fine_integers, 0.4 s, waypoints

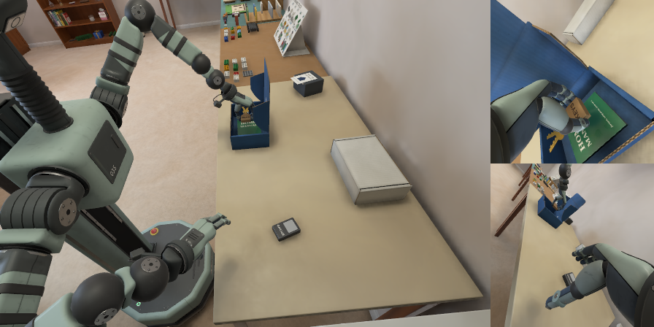R 403 -234 922, 20 29 -94, 55 76 35, 81, tips 13 -11 103, 18 89 104, 3 89 105, -10 90 102. L 527 298 884, 1 0 -100, -100 4 -1, 34, tips 12 -14 105, 18 -60 105, 3 -61 105, -11 -60 102. Base. Camera 520 -512 1462, -2 69 -72, 99 -7 -9
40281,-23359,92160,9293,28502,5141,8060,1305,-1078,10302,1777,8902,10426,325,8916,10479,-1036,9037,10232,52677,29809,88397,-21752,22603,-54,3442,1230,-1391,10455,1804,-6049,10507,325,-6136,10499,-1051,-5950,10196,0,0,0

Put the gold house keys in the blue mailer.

40234,-23371,92166,9297,28506,5155,8060,1311,-1081,10302,1770,8899,10435,330,8936,10477,-1026,8961,10233,54322,29679,86146,-21754,22605,-42,1961,1359,-4053,9749,1738,-4505,10105,344,-5300,10275,-1057,-5602,10138,11,-4,2
